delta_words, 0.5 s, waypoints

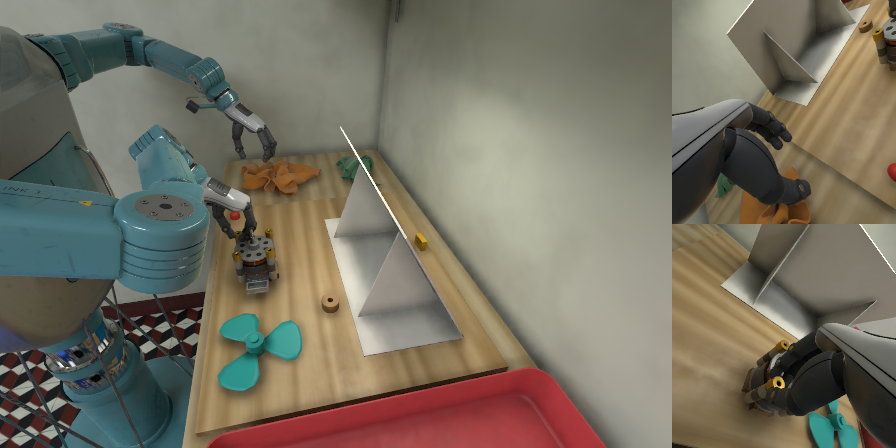R -208 432 548, 0 100 0, 100 0 -5, 9, tips 15 33 124, 24 57 125, 7 56 125. L -221 380 826, 0 100 0, -98 0 20, 53, tips 15 -13 124, 24 -80 125, 6 -81 125. Base. Camera 547, 0 60 80, 100 -1 0

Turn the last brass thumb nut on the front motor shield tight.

R right 0 ccw 15 open 7t500496499i499503500m500503500 L right 0 close 1t500500500i500500500m500501500 B500500500
